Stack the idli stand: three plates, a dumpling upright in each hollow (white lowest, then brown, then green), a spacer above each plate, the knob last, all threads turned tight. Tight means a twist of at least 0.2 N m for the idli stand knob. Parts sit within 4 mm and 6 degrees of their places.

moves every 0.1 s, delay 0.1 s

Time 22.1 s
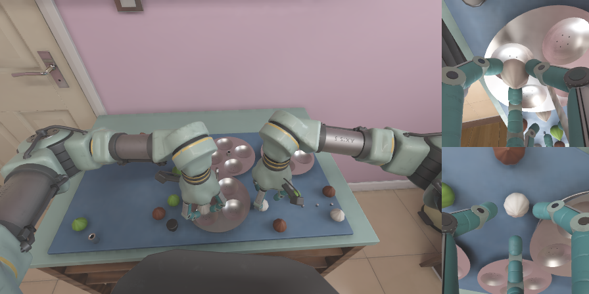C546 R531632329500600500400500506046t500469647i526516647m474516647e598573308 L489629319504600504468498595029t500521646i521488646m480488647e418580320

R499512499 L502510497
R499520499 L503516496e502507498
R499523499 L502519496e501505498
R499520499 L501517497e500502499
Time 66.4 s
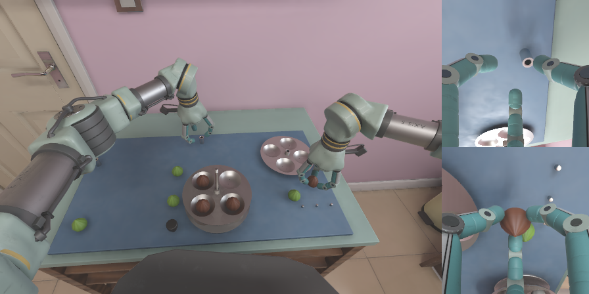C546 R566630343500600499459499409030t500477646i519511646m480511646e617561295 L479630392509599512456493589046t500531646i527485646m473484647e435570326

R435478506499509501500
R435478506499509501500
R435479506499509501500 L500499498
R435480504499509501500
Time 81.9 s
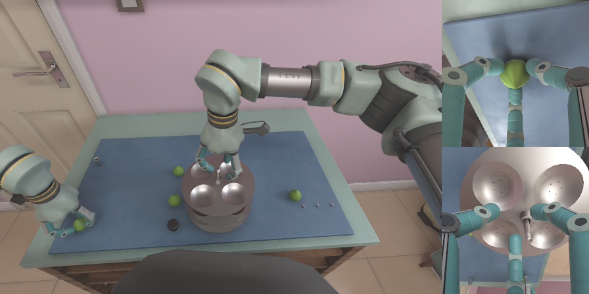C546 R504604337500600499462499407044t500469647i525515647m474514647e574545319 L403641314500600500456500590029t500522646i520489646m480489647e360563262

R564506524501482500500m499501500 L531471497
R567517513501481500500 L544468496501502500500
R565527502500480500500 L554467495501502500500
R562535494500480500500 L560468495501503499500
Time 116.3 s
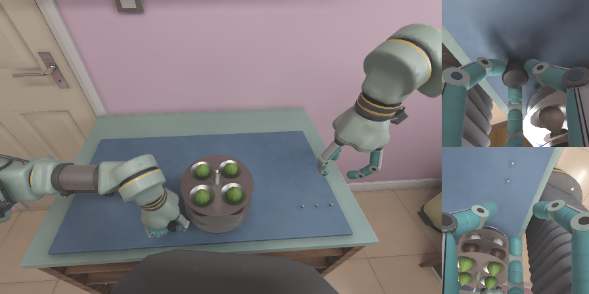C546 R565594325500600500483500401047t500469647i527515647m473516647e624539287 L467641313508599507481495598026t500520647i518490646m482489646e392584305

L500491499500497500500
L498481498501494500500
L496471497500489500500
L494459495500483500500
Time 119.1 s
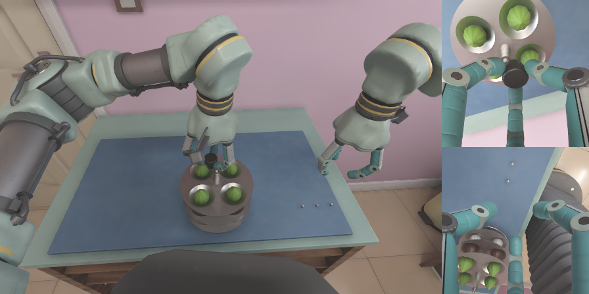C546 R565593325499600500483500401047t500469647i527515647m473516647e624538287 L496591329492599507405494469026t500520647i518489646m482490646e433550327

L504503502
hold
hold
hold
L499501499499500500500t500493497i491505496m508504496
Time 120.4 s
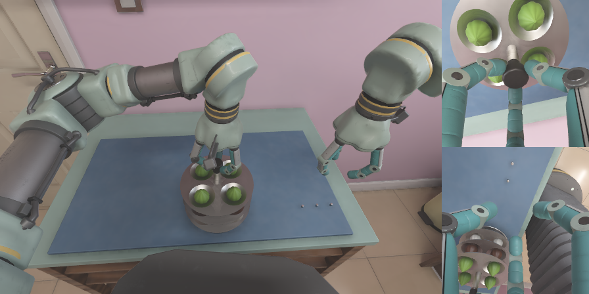C546 R565593325499600500483500401047t500469647i527515647m473516647e624538287 L497597329493600505406495466025t500520646i518490646m482489646e434555328

hold
L499499499498501498500t500490496i487507494m513507494
L499499500497503496500t500490495i487507493
L498499500496504494500t500489495
L498499500496508494500
L499499500497525496500
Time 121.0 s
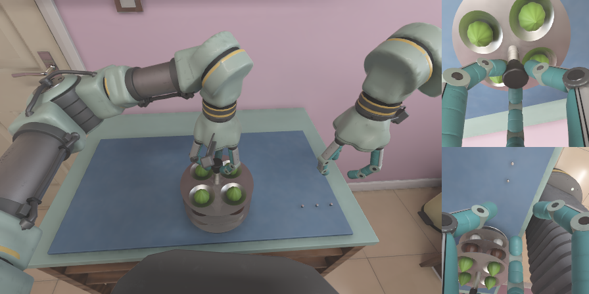C546 R565593325499600500483500401047t500469647i527515647m473516647e624538287 L497597329497600502405498469025t500520646i517490646m482490646e431557327

L499499499498544498500
L500499499499560499500
L500499499500568500500
L500499499500570500500
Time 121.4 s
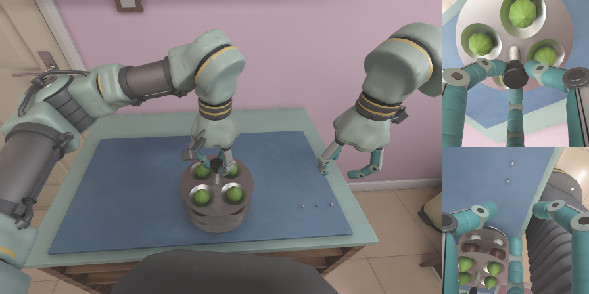C546 R565593325499600500483500401047t500469647i527515647m473516647e624538287 L497597329500600500401500516025t500520646i517490646m482490646e429553327

L500499499500571500500e497484499
L500499499500571500500
L500499498499571500500
L500499498500570500500
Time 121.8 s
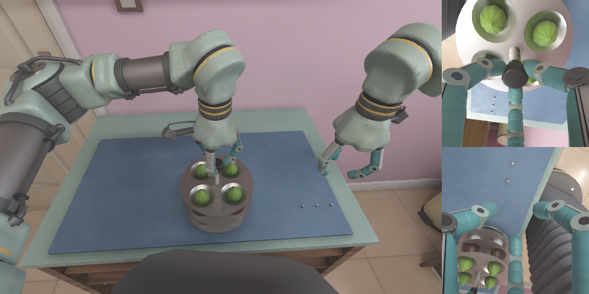C546 R565593325499600500483500401047t500469647i527515647m473516647e624538287 L497597330500600501442499581024t500520646i518490646m482490646e428548326

L500499498500570500500
L500499498500571500500
L499499498500571500500
L499499498500571501500
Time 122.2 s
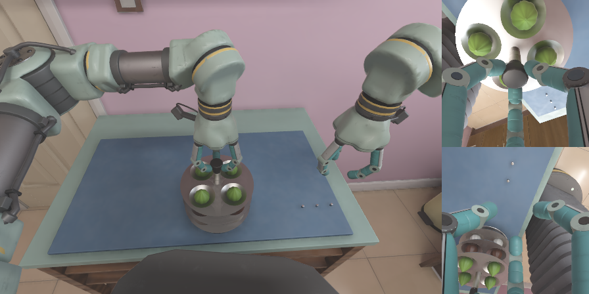C546 R565593325499600500483500401047t500469647i527515647m473516647e624539287 L497597330500600501516499599024t500520646i518490646m482490646e427541326

L499499498500570501500
L499499498500571501500
L499499498500571500500t500490496i486508493m513506494
L499499498500571500500e501490498
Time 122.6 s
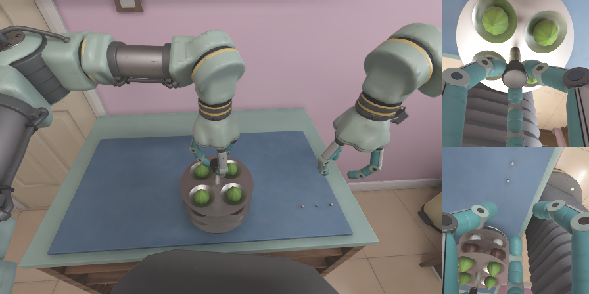C546 R565593325499600500483500401047t500469647i527515647m473516647e624538287 L497597329500600500582500558024t500520646i518490646m482490646e427536325

L499499498500570500500
L499499499500570500500
L499499499500571500500
L499499499500571500500
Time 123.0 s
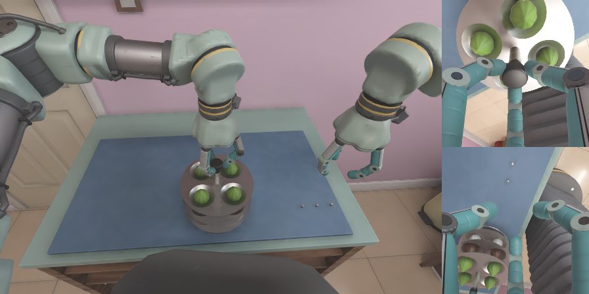C546 R565593325499600500483500401047t500469647i527515647m473516647e624538287 L497597329500600500599500483024t500520646i518490646m483489646e427532324

L499499499500571500500
L499499499500570500500
L499499499501571500500
L499499499501571500500
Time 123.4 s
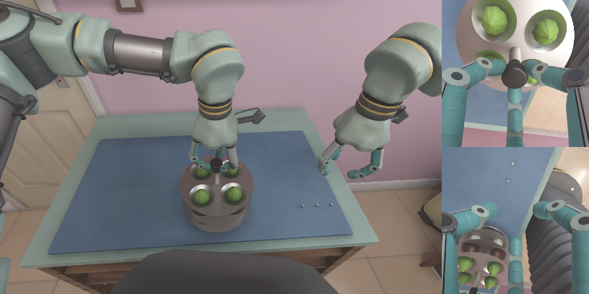C546 R565593325499600500483500401047t500469647i527515647m473516647e624538287 L497597329500600500558500418024t500519646i518489646m482489646e428528323

L499499499501571500500
L499499499500571500500
L499499499500570500500
L499499499500571500500
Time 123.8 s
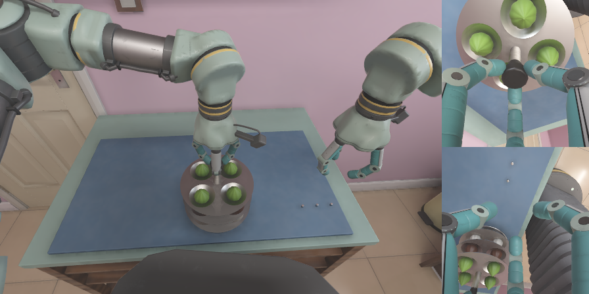C546 R565593325499600500483500401047t500469647i527515647m473516647e624538287 L497597329500600500482500402024t500520646i518489646m482489646e429525322

L499499499500567500500
L499498499500549500500
hold
L500499499500510500500
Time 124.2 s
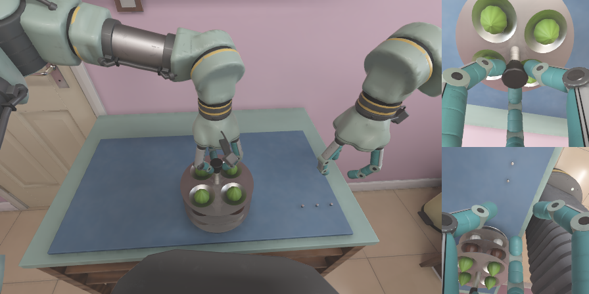C546 R565593325499600500483500401047t500469647i527515647m473516647e624538287 L497597329500600500425500434024t500520646i518489646m482489646e429523321

hold
hold
hold
L500498499t500495498i493504496m507503497
L500497499500497499500t500501500i499500500m501500500
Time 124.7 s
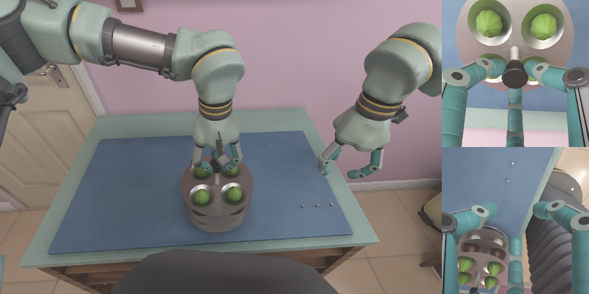C546 R565593325499600500483500401047t500469647i527515647m473516647e624538287 L497597329499600500422500438025t500520646i518490646m482489646e429522321

L499497499500478499500t500501500i501499500m499499500
L499498499500455499500t500502500i502499500m498499500e498510503
L499498499500437500500t500503500i503498500m497498500
L499499499500429500500t500505500i505497500m495498500
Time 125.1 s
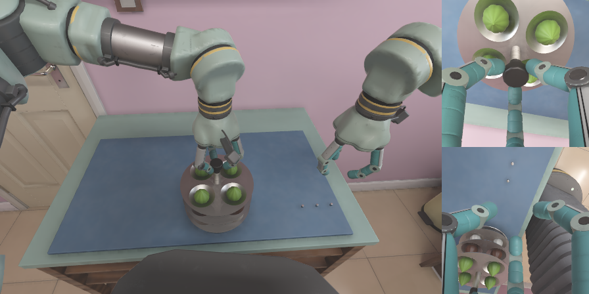C546 R565593325499600500483500401047t500469647i527515647m473516647e624538287 L497596329500600500450500414030t500523647i520489647m480488646e428524322

L499499499500427500500t500505500
L498499498500426500500
L499499499500426500500
L498499499500426500500
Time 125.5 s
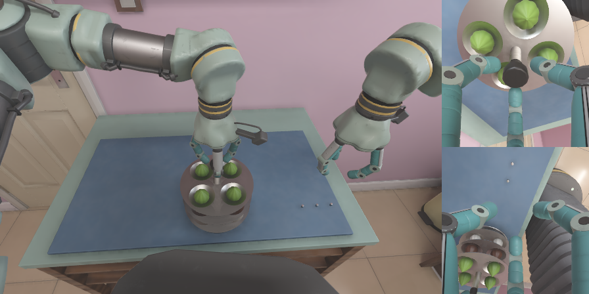C546 R565593325499600500483500401047t500469647i527515647m473516647e624538287 L497596329500600500529500404039t500528647i524486647m476486646e428527323

L499499499500426500500
L499499499501426500500
L499499499501426500500
L499499498501426500500
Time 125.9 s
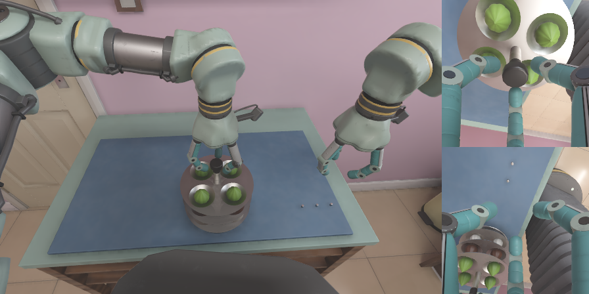C546 R565593325499600500483500401047t500469647i527515647m473516647e624538287 L497596330500600500590500456040t500528647i524486647m476486646e428530324

L499499498500426500500e499517504
L499499498500426500500
L499499499500426500500
L499499499500426500500
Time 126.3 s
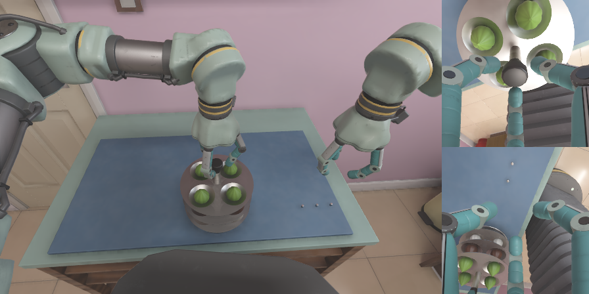C546 R565593325499600500483500401047t500469647i527515647m473516647e624538287 L497596329500600500593500536040t500528647i524486647m476486646e427535325

L499499499501426500500
L499499499500426500500
L499499499501427500500
L499499499500427500500
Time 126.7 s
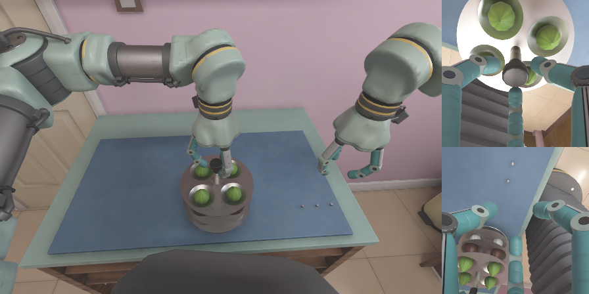C546 R565593325499600500483500401047t500469647i527515647m473516647e624538287 L497596330500600500537500593040t500528647i524486647m476486646e427540325

L499499499500426500500e502521503
L499499499500426500500
L499499499500426500500
L499499498501426500500
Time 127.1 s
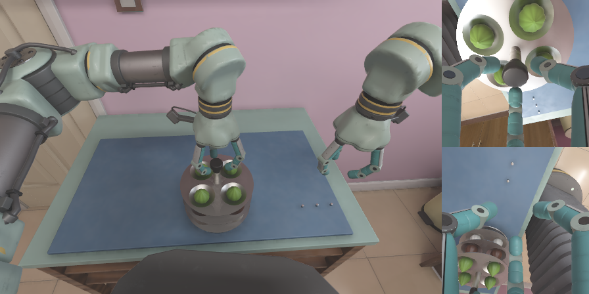C546 R565593325499600500483500401047t500469647i527515647m473516647e624538287 L497596329500600500457500590040t500528647i524486647m476486646e428546326

L499498498501426500500
L499499498501426500500
L499499499500426500500
Re499502502 L499499499500426500500t500496500i496502500m503502500e505524501
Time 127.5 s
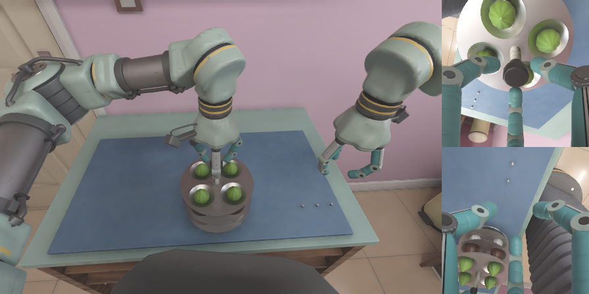C546 R565593325499600500483500401047t500469647i527515647m473516647e624538287 L497596329500600500404500530040t500528647i524486647m476486646e429552327

L499499499500427499500t500495500i496503500m504502500
L499499499500430499500t500495500i496503500m504502500
L499499499500449500500t500495500i496503500m504502500
Lt500495500i495502500m504502500
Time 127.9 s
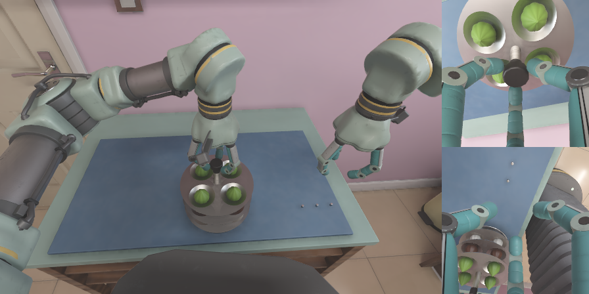C546 R565593325499600500483500401047t500469647i527515647m473516647e624539287 L497596329500600500411500455029t500522647i520489647m480488646e431559327

Lt500499500i495502500m504502500
Lt500499499i498501499m501501499
L499500499t500494497i493504496m506504497
L499501499500504500500t500490496i489506494m511507495
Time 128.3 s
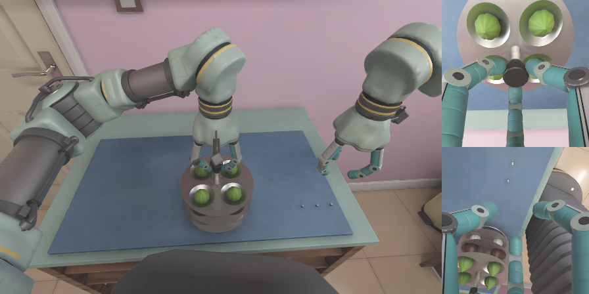C546 R565593325499600500483500401047t500469647i527515647m473516647e624539287 L497596329500600500415500447026t500521646i518490647m481489646e431559327

L499500499500523500500t500488495i486508493m513508493
L499500499500545500500
L499499499500563500500
L499499499500571499500
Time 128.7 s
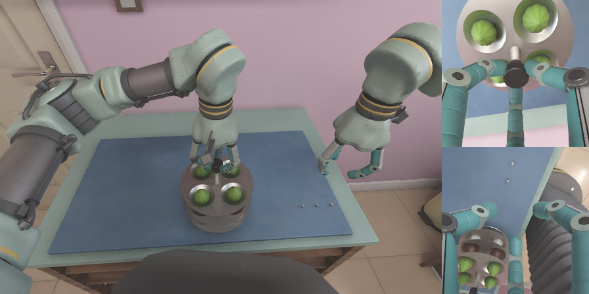C546 R565593325499600500483500401047t500469647i527515647m473516647e624539287 L497596329499600500402499482024t500520646i517490646m482490646e430556327

L499499499500573499500
L499499499500573499500
L499499499500573500500
L499499499500574500500e497482498
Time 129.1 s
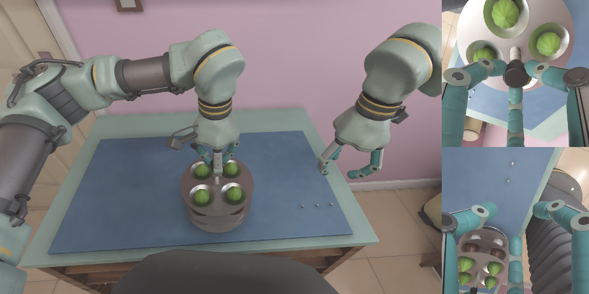C546 R565593325499600500483500401047t500469647i527515647m473516647e624539287 L497597329500600500414500551024t500520646i517490646m482490646e429551327

L499499499500574500500
L500499499500574500500
L500499499500574500500
L500499499500574500500
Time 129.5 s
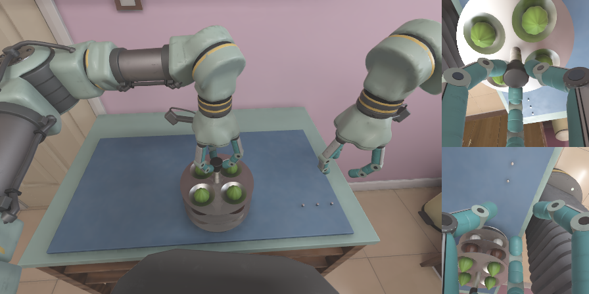C546 R565592325499600500483500401047t500469647i527515647m473516647e624538287 L497595329500600500489500599024t500520646i517490646m482490646e428542326

L500499499500574500500
L500499499500574500500
L500499499500574500500
L500499498500574500500
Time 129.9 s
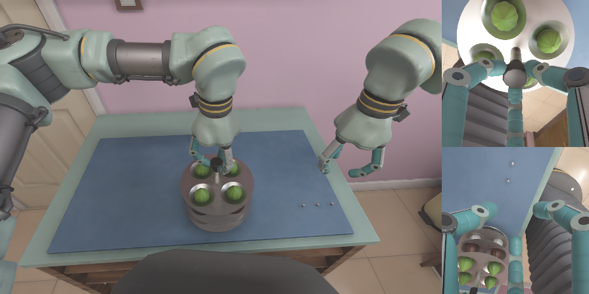C546 R565592325499600500483500401047t500469647i527515647m473516647e624538287 L497595330499600500557500582024t500520646i517490646m482490646e428537325

L500499498500574500500
L499499498499574500500e500491499
L499499498499574500500
L499499498499574500500
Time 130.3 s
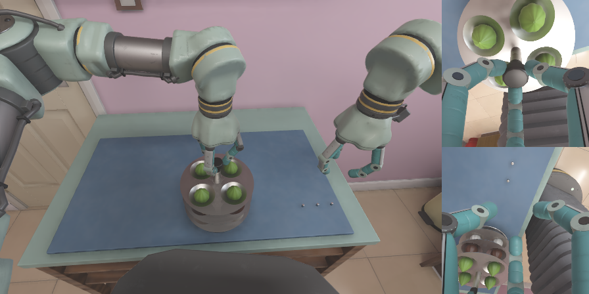C546 R565593325499600500483500401047t500469647i527515647m473516647e624539287 L497596329500600500600500503024t500520646i517490646m482490646e427532324

L499499498500574500500
L499499498500573500500
L499499498500573500500i488509493m512508494
L499499498500574500500
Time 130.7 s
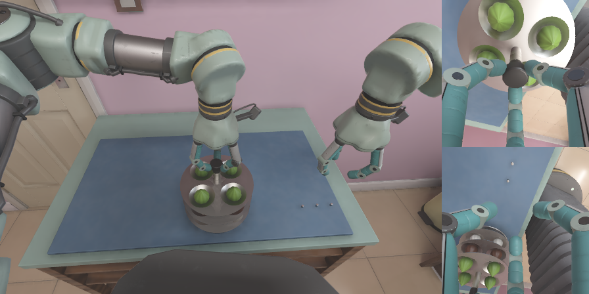C546 R565593325499600500483500401047t500469647i527515647m473516647e624539287 L497597329500600500577500437024t500520646i517490646m482489646e428530323

L499499498500574500500
L499498498500574500500
L499499499500574500500
L499498499500574500500
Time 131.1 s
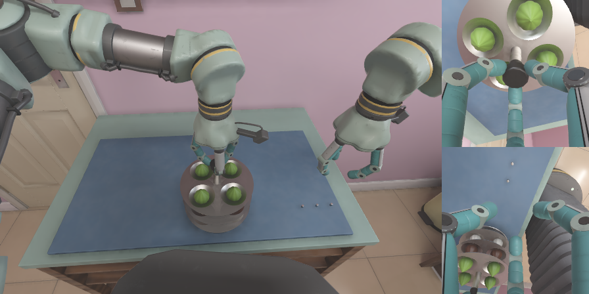C546 R565593325499600500483500401047t500469647i527515647m473516647e624539287 L497597329500600500496500400024t500520646i517490646m482489646e428525322

L499498499500574500500
L499498499500570500500
L499498499500551500500
L499498499500529500500
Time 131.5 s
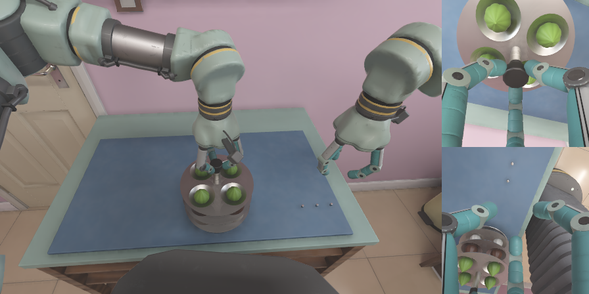C546 R565593325499600500483500401047t500469647i527515647m473516647e624539287 L497597329500600500432500426024t500520646i517490646m482490646e429523322

hold
hold
hold
hold
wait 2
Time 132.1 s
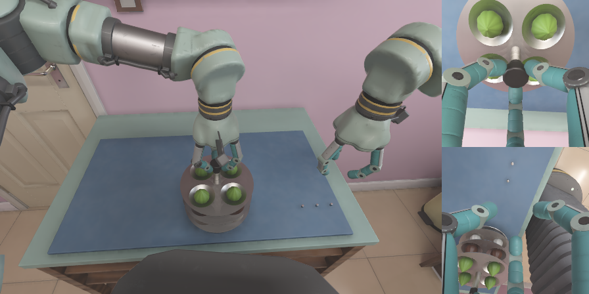C546 R565593325499600500483500401047t500469647i527515647m473516647e624539287 L497597329500600500421500438024t500520646i517490646m482490646e429522321

L498498499
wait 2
L498497499t500492497i491507496m510506496
L498497499500496500500t500497499i497502499m503502499
L498497499500477500500t500501500i501500500m499500500
L498497499500455500500t500502500i501499500m498499500
L499498499500437500500t500503499i502498499m497499499
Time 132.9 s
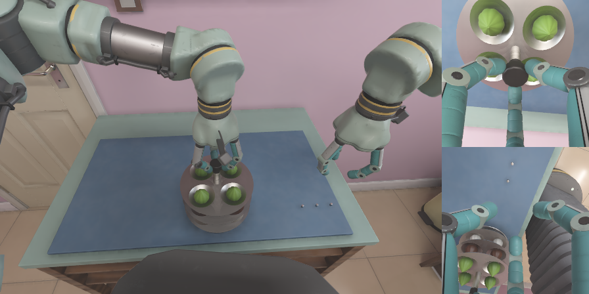C546 R565593325499600500483500401047t500469647i527515647m473516647e624539287 L497596329500600500429500429027t500521647i519490647m481489646e429522321

L499499498500429500500t500504500i503498500m496498500
L499499498500427500500t500505500i505497499m496498500e499513504
L499499499501426500500i504497500
L499499499500426500500
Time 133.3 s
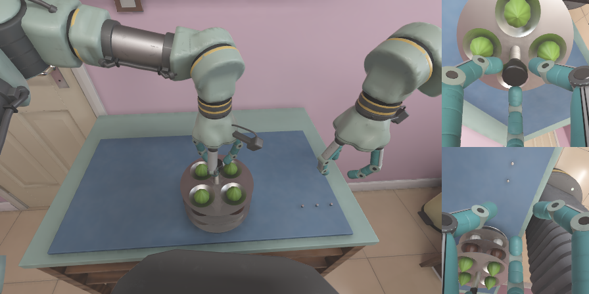C546 R565593325499600500483500401047t500469647i527515647m473516647e624539287 L497596329500600500498500400036t500526646i523487646m477487646e428524322

L499499499500426500500t500501500
L499499499500426500500
L499499498500426500500
L499499499501426500500
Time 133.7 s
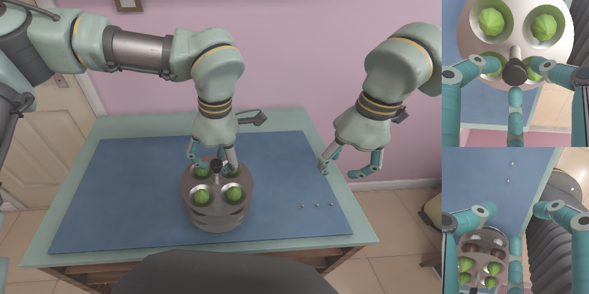C546 R565593325499600500483500401047t500469647i527515647m473516647e624539287 L497596329500600500579500439039t500528646i524486646m476486646e428529323

L499499498501426500500
L499499499501427500500
L499499499500427500500
L499499499500426499500e499518504
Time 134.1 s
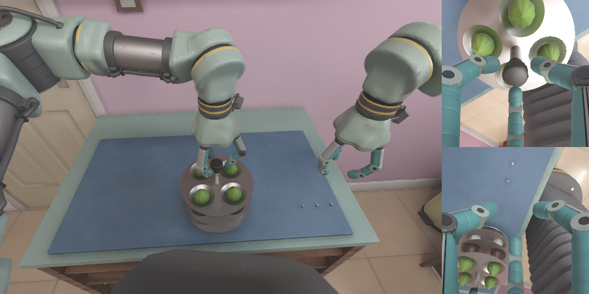C546 R565593325499600500483500401047t500469647i527515647m473516647e624539287 L497596329500600500599500516039t500528646i524486646m476486646e427532324

L499499499500426500500
L499498499500426500500
L499499499500426500500
L499499498500426500500
